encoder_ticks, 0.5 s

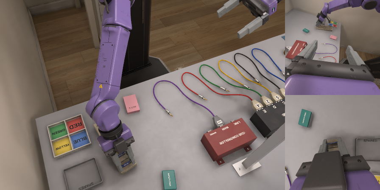R joints 100 0 -38 58 -110 44 101, 700 -420 50, 50 4 -86, 8 -100 -1, 34. L joints 133 28 35 89 39 -63 101, 544 33 321, -5 -87 -48, -100 4 4, 94. Torso joints 704. Camera 941 -494 780, -50 28 -82, 47 88 1
3191,2049,1621,2710,795,2551,3194,34,3563,2369,2451,3060,2492,1329,3196,94,704

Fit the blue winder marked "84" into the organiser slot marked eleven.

3187,2051,1622,2706,798,2547,3193,60,3562,2368,2452,3059,2492,1329,3196,94,704
